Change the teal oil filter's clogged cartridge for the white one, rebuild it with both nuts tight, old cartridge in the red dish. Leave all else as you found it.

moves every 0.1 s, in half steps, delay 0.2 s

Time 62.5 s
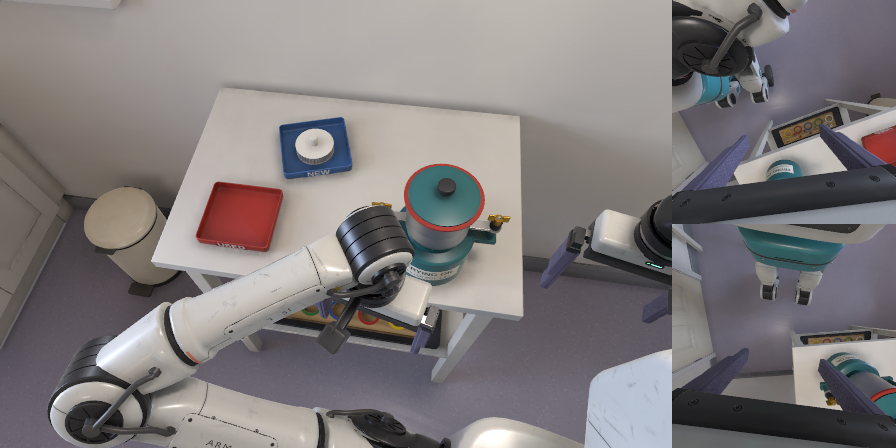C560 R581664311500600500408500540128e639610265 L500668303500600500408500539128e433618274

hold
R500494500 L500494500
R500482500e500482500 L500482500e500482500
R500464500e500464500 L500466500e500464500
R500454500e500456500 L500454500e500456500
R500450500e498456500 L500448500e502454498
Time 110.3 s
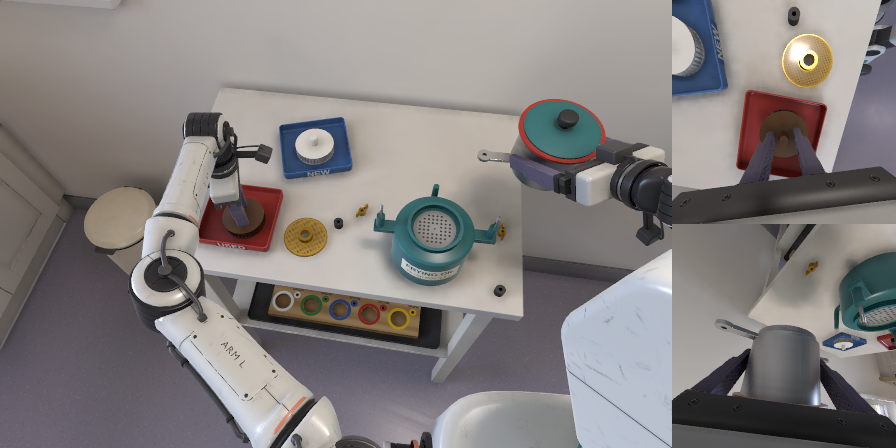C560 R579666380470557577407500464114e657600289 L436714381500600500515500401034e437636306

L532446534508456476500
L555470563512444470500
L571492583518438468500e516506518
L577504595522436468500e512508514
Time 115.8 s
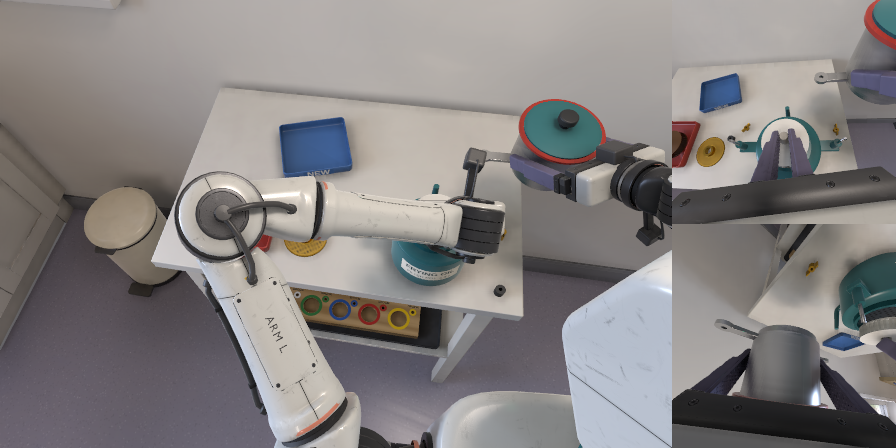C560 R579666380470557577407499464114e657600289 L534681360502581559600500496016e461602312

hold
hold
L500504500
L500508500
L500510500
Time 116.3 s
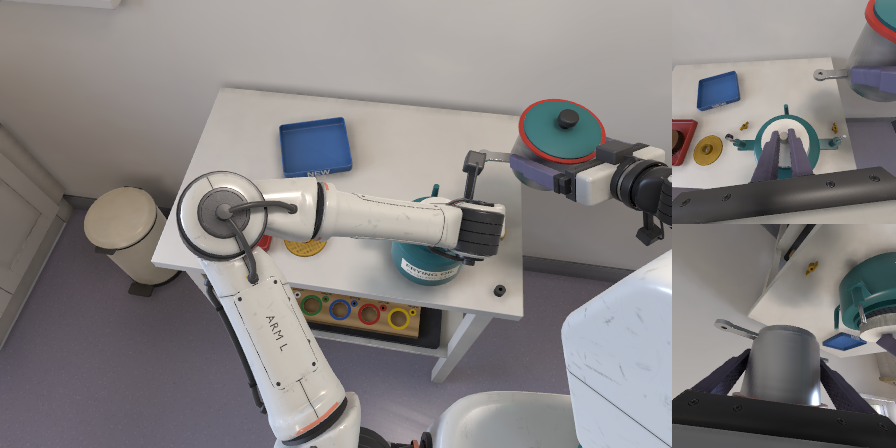C560 R579666380470557577407500464114e657600289 L534682360503581558600500496016e461603313

L500510500
L500510500
L498506502
L498504504
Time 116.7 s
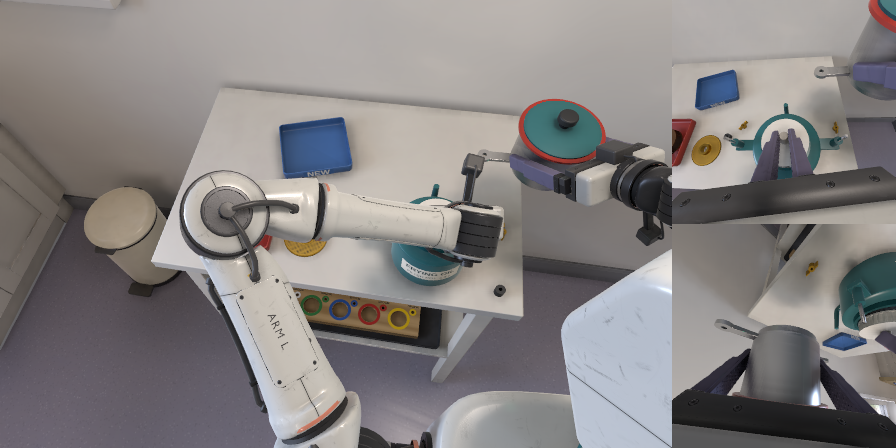C560 R579666380470557577407500464114e657600289 L534684360503581559600499496016e462604314

L500502506
L500504504
L500504500504500500500
L500506498508500500500
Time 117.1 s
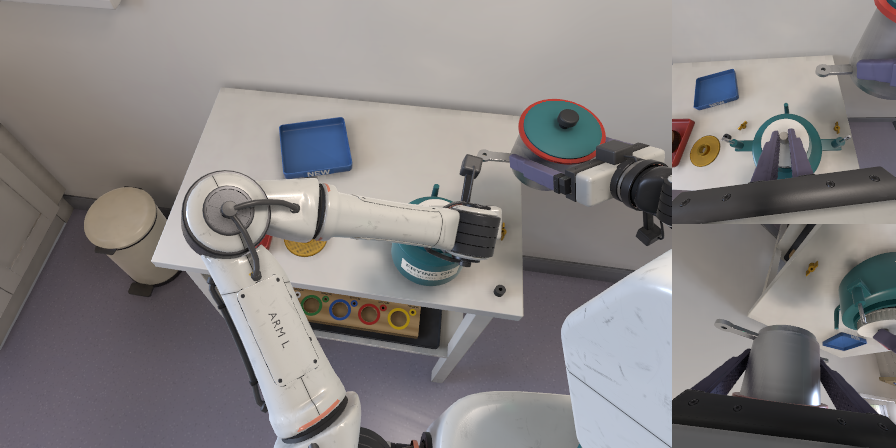C560 R579666380470557577407500464114e657600289 L534685361503581558600499496016e462605314

L500508498510500500500
L500508496510500500500
L500506496510500500500
L500504496508500500500
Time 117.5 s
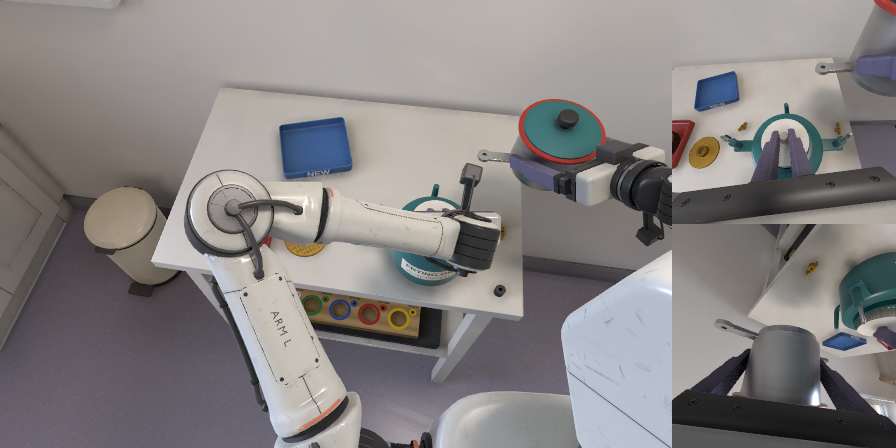C560 R579666380470557577407500464114e657600289 L534686361503578562600500496016e462605315

L500502496
hold
hold
L500500500498500500518
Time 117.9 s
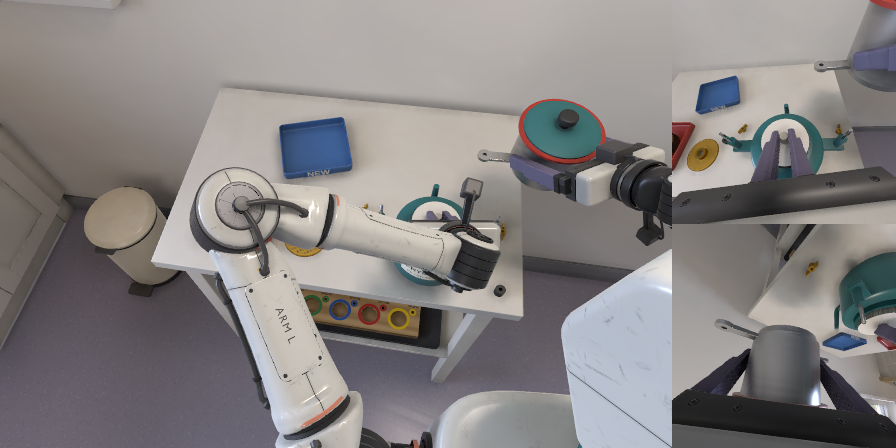C560 R579666380470557577407499464114e657600289 L534687360503574567600500496016e464606316

Le504494498
L500500498500500500500
hold
hold
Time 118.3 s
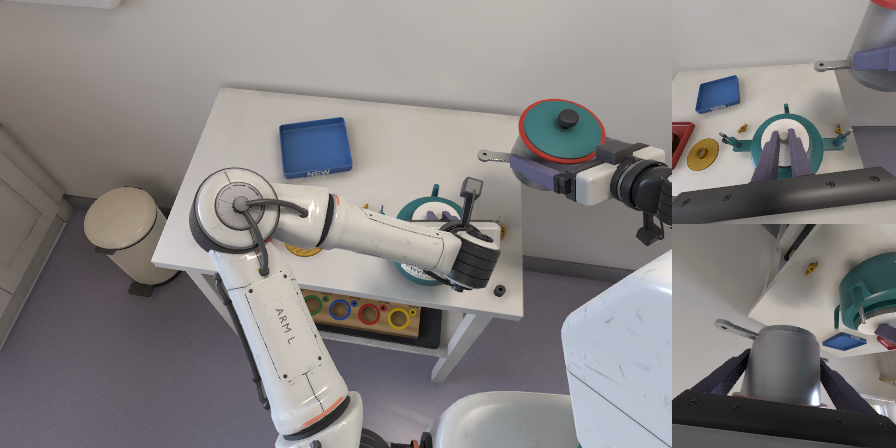C560 R579666380470557577407500464114e657600289 L534687360503575566600500496016e464605316

L500500500
hold
L500492500
L500478498500500500510
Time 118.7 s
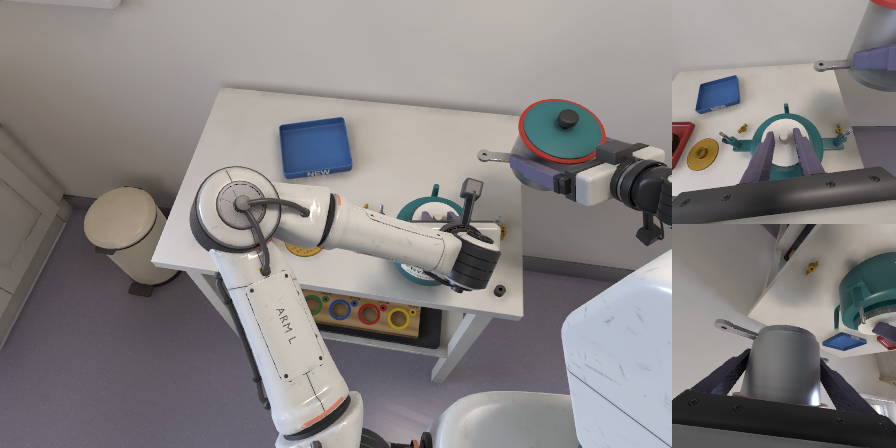C560 R579666380470557577407500464114e657600289 L534688360503575567600500496034e464605316

L498450498494500500500
L498420498488500500500
L486412500484500500500e468466458
L464424502480500502500
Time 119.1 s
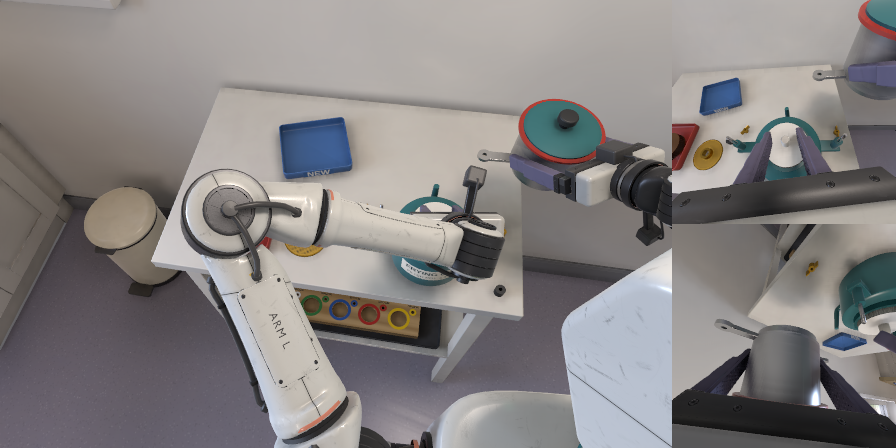C560 R579666380470557577407499464114e657600289 L534680360503577564600500496044e462603313

L432450509476500502500
L402482517476500500500
L384500521478500500500
L380504521478500502500e438538463
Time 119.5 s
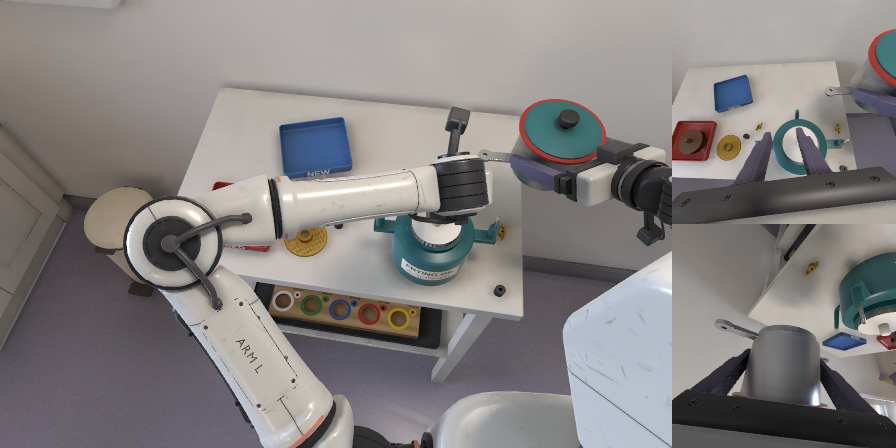C560 R579666380470557577407499464114e657600289 L523666361502586551600500496044e452599305

L390518517476500502500e454534471
L402542515476500502500e468534484
L418570511478500504500
L430592509478500504500
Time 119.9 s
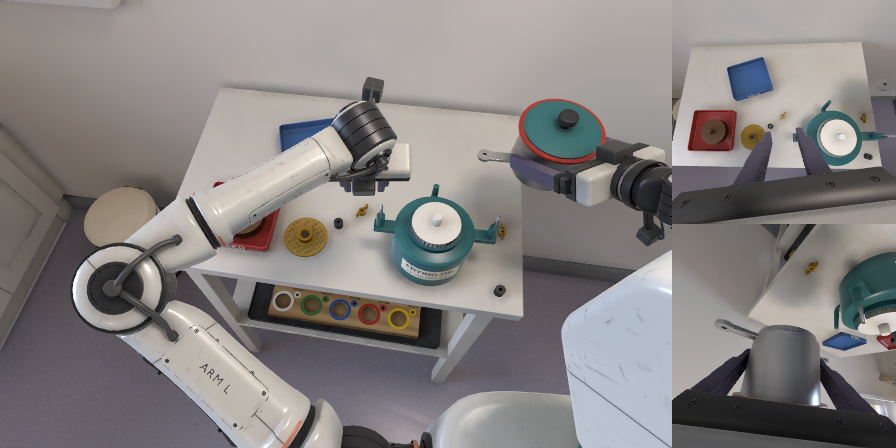C560 R579666380470557577407500464114e657600289 L501667366502593537600499496044e438609297

L438604507478500502500
L442606507478500502500
L442604505478500502500
L442602505478498502500e512530526
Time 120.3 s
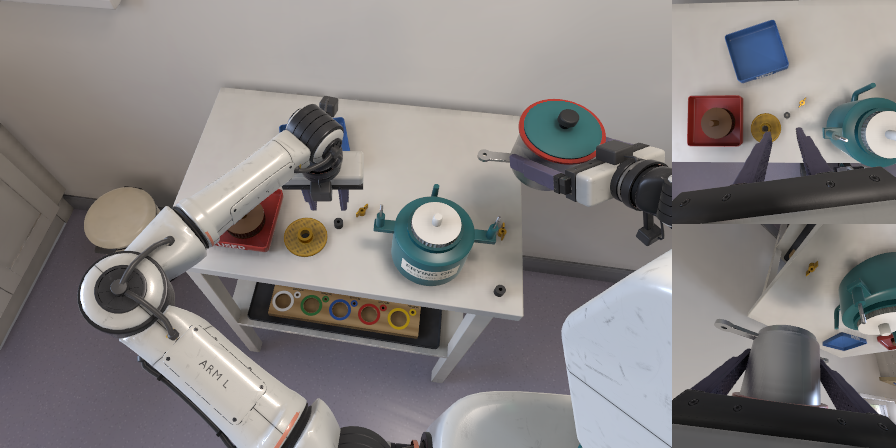C560 R579666380470557577407500464114e657600289 L483689368501598517600500496044e434617298

L450586505482498502500e514522524
L466560504488500500500
L482532502494500500500
L494512500
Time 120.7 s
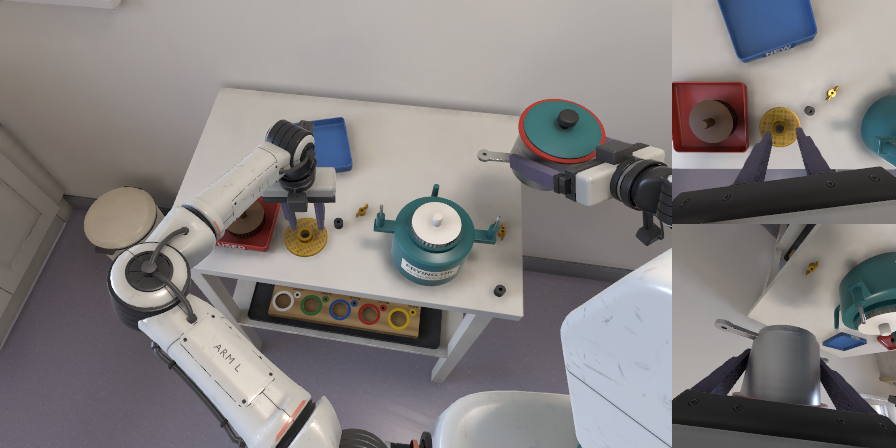C560 R579666380470557577407500464114e657600289 L471710370500600502600500497044e436624303

hold
hold
hold
hold
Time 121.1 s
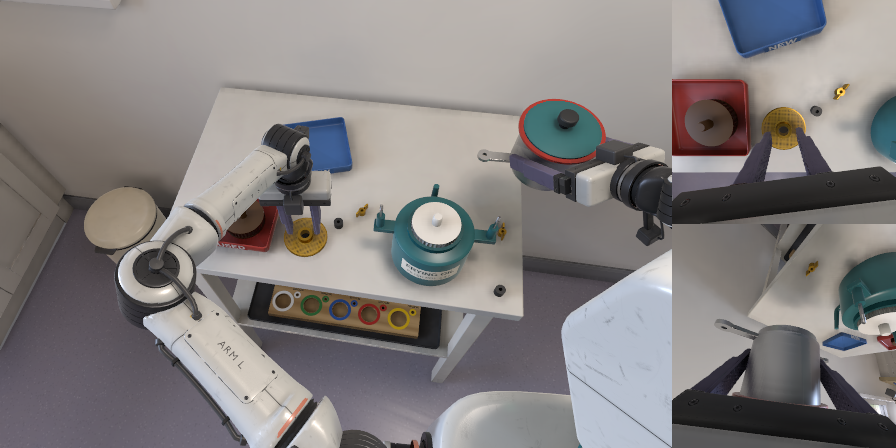C560 R579666380470557577407500464114e657600289 L470713370500600500600500497044e437626305

L500506500
L500516500
L498528500
L498534500
L500528502
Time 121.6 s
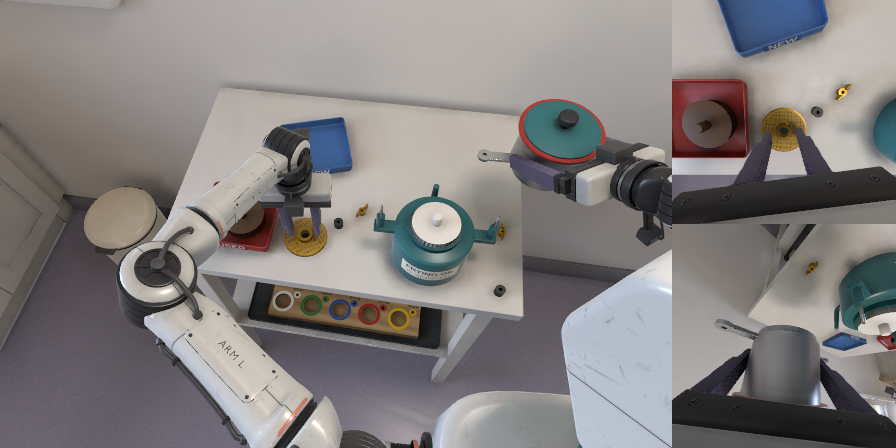C560 R579666380470557577407500464114e657600289 L470715370500600500600500497044e437627305

L500518500
L500508500
hold
hold
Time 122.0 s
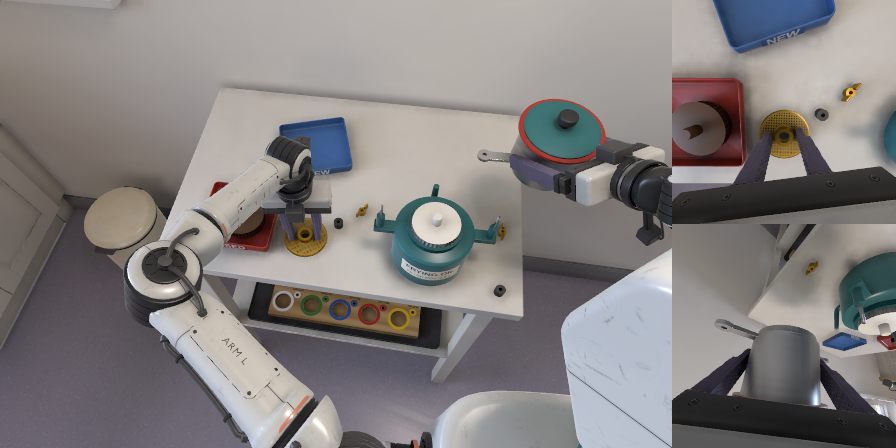C560 R579666380470557577407500464114e657600289 L470721370500600500600500497044e438629306

L500500500500502500460
L500500500500502500460
L500500500500500500460
hold
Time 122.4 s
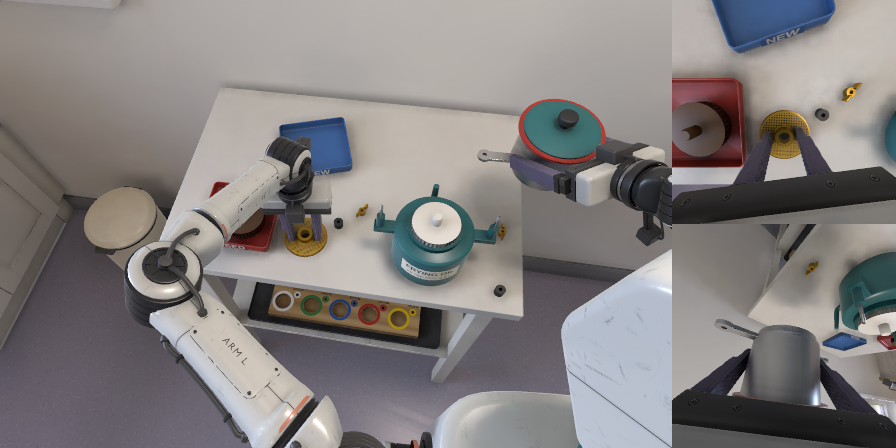C560 R579666380470557577407500464114e657600289 L469721370500600500600500496044e438629306

L500498498500500500460
hold
hold
L500500500
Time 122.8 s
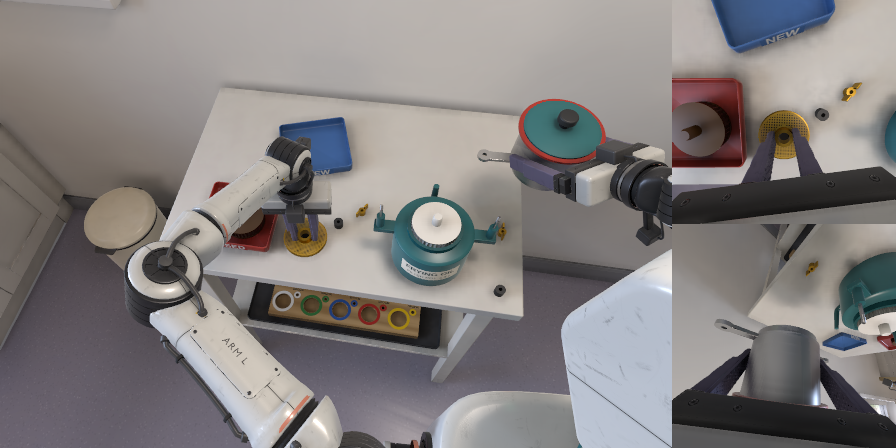C560 R579666380470557577407500464114e657600289 L469721370500600500600500496031e438629306

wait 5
L506486496500498500500
L514468488500496500500
L528440478500494500500
L542418466500490500500
L552404461500488500500e498458484
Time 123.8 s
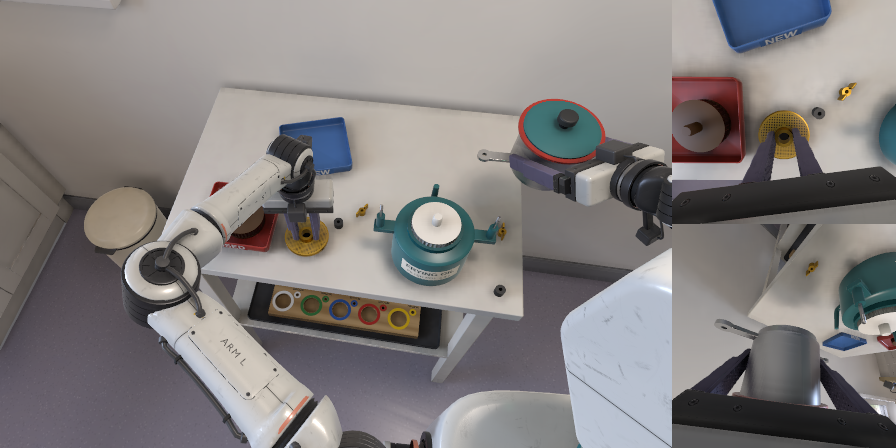C560 R579666380470557577407500464114e657600289 L470719369500600500600500497031e437628305

L554402459498488500500e502456486
L554402457498486500500e506458490
L554402459498486500500e510458492
L554402459498488500500e514458494
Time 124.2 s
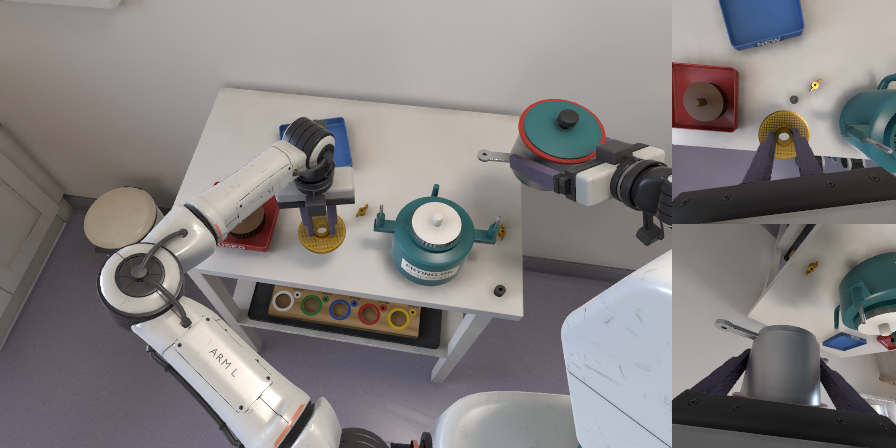C560 R579666380470557577407499464114e657600289 L481698361500600501600500506031e436620301

L554404459498488500500e520456496
L560418467498488500500
L570442481498488500500
L584480505500486498500
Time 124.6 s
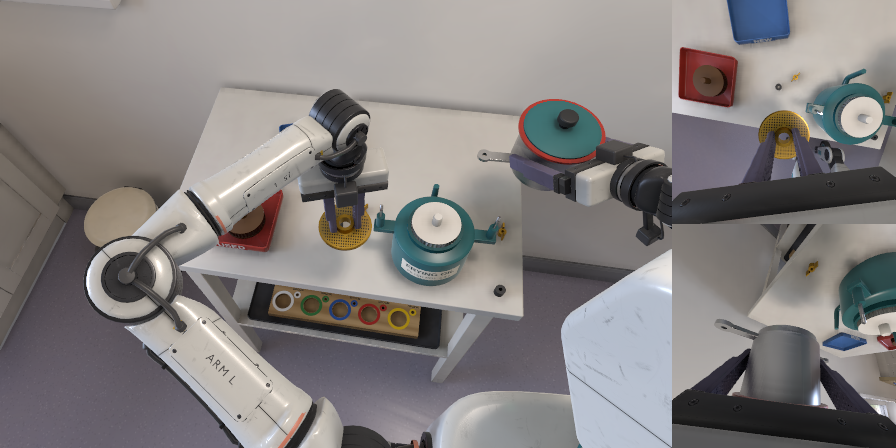C560 R579666380470557577407499464114e657600289 L493677352500600501599500516031e439610300

L596514523500486498500
L604532533500488500500
L604536537502488500500e589492555
L594538533502490498500e580500545
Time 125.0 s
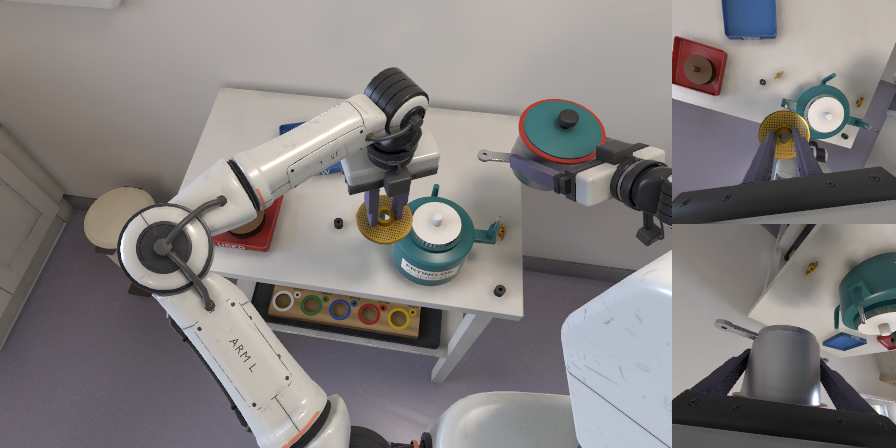C560 R579666380470557577407500464114e657600289 L511671351500600499597501526031e451604307

L574538525502492498500
L542530516502494498500
L516520508
hold
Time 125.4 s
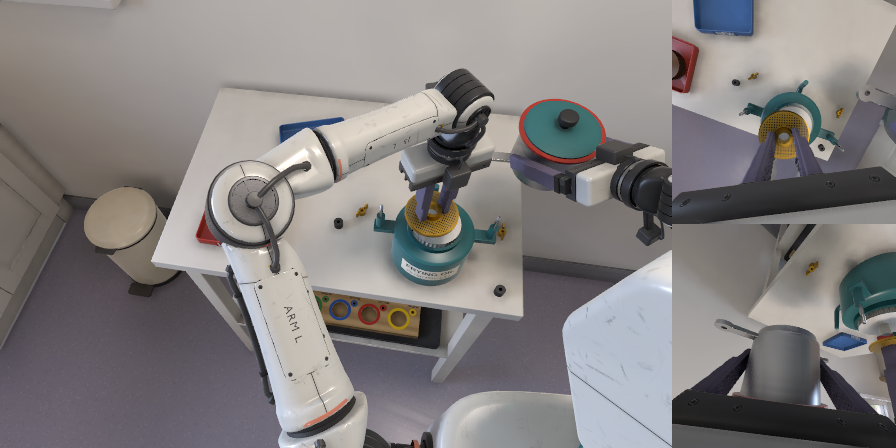C560 R579666380470557577407500464114e657600289 L532679358499600499594501534031e469604317

hold
hold
hold
L500502498
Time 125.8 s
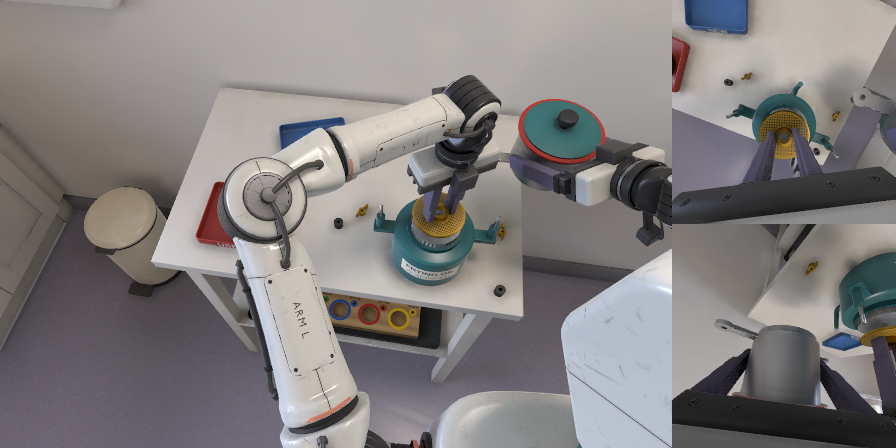C560 R579666380470557577407499464114e657600289 L534682359500600500594500535031e471605318

L500506500
L500508500
L500510500
L500510498
L500510498
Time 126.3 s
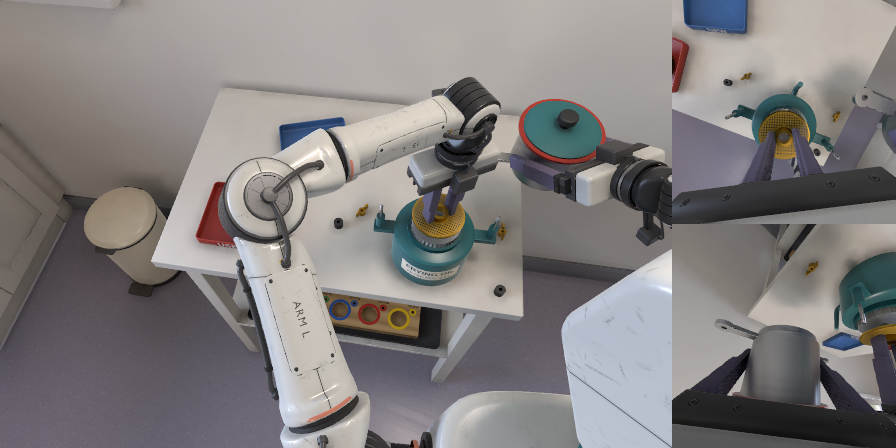C560 R579666380470557577407500464114e657600289 L534683359500600500594500535031e471606319

L500510498
L500510500
L500510500
L500510500
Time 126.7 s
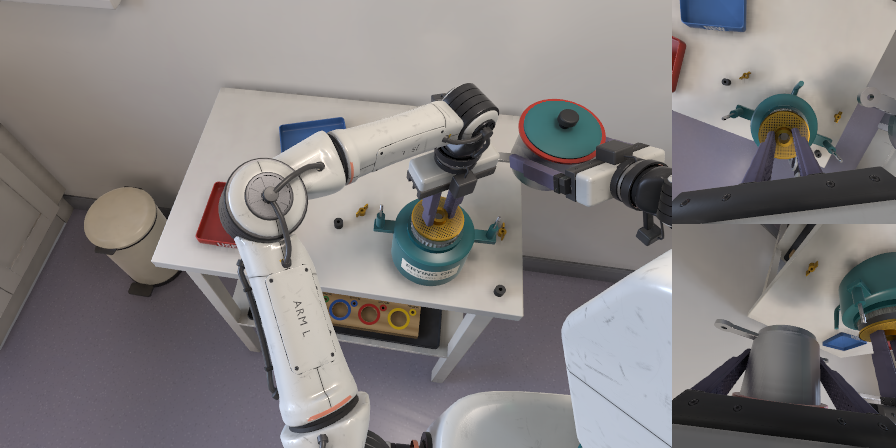C560 R579666380470557577407500464114e657600289 L534686359500600500594500535031e471607319

L500510500
L500510500
L500508498
hold
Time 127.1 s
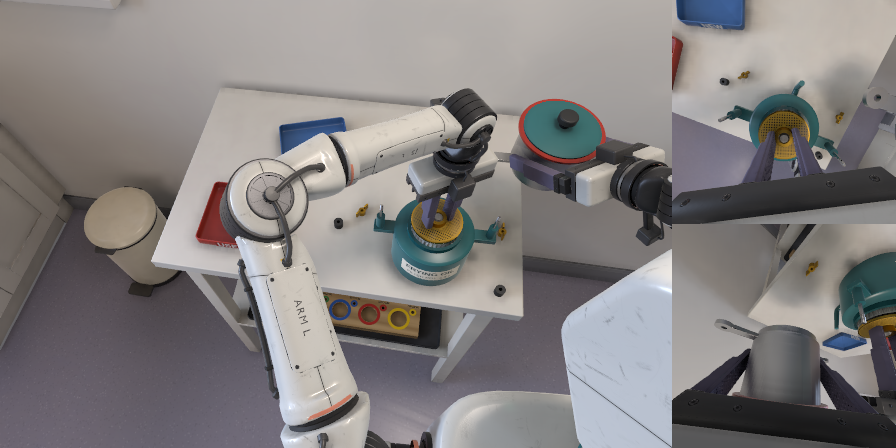C560 R579666380470557577407500464114e657600289 L534688359500600500594500535031e471608320

hold
L500500500502500500513
hold
hold
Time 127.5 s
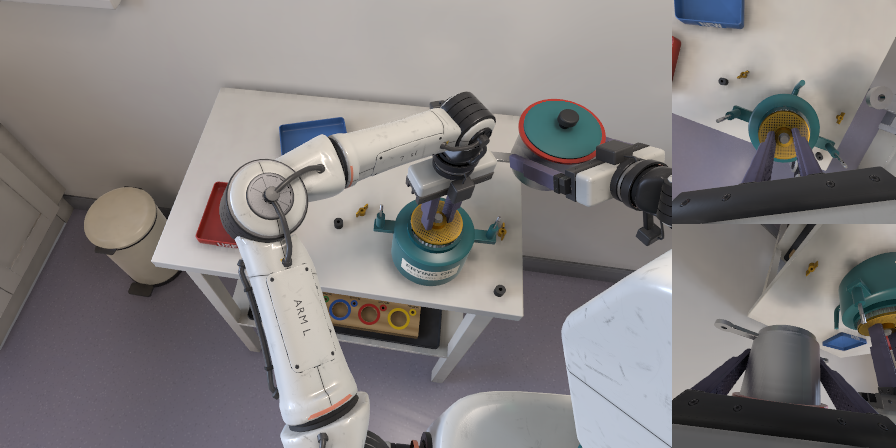C560 R579666380470557577407500464114e657600289 L534689359500600500594500535031e471608320

hold
hold
hold
hold
